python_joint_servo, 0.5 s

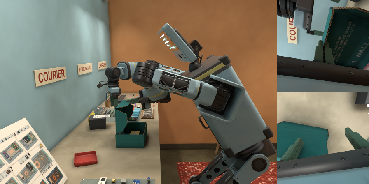R joints 140 10 -108 64 114 -86 26, 607 -60 187, 1 1 -100, 41 -91 0, 110. L joints 142 6 -113 127 27 -106 34, 506 1 227, 99 0 -16, -16 0 -99, 2. Torso joints 363. Base. Camera 298 1273 494, 11 -98 -16, -99 -11 -4
right.servo_j([2.452, 0.172, -1.886, 1.118, 1.990, -1.495, 0.454])
right.gripper.move(0.110)
left.servo_j([2.473, 0.108, -1.974, 2.214, 0.466, -1.855, 0.591])
left.gripper.move(0.002)
torso.move(0.363)
base.move(0.000, 0.000, 0.000)

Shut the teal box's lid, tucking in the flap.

right.servo_j([2.455, 0.186, -1.884, 1.149, 1.987, -1.491, 0.470])
left.servo_j([2.445, 0.116, -1.950, 2.202, 0.519, -1.829, 0.575])
left.gripper.move(0.032)
